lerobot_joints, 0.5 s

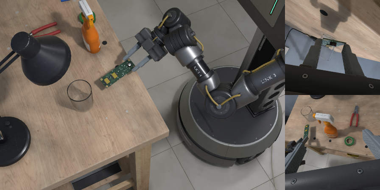R joints 7 123 24 134 -43 11 -39, 458 -339 387, 71 29 -64, 37 -93 -1, 110. L joints 46 -4 -63 102 -43 -108 -54, 549 -59 62, 83 5 -55, -24 93 -28, 39. Torso joints 728. Camera 818 588 1154, -20 -42 -88, -90 44 0
{"right_j1.pos": 7.0, "right_j2.pos": 123.0, "right_j3.pos": 23.6, "right_j4.pos": 133.6, "right_j5.pos": -42.7, "right_j6.pos": 10.7, "right_j7.pos": -39.4, "right_grip.pos": 100, "left_j1.pos": 46.2, "left_j2.pos": -3.5, "left_j3.pos": -62.7, "left_j4.pos": 102.1, "left_j5.pos": -43.0, "left_j6.pos": -107.6, "left_j7.pos": -54.3, "left_grip.pos": 36, "t1.pos": 728.2}

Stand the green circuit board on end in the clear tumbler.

{"right_j1.pos": 6.9, "right_j2.pos": 123.0, "right_j3.pos": 23.6, "right_j4.pos": 133.6, "right_j5.pos": -42.7, "right_j6.pos": 10.7, "right_j7.pos": -39.4, "right_grip.pos": 100, "left_j1.pos": 50.0, "left_j2.pos": -1.0, "left_j3.pos": -56.4, "left_j4.pos": 106.5, "left_j5.pos": -30.1, "left_j6.pos": -91.9, "left_j7.pos": -30.3, "left_grip.pos": 29, "t1.pos": 728.2}
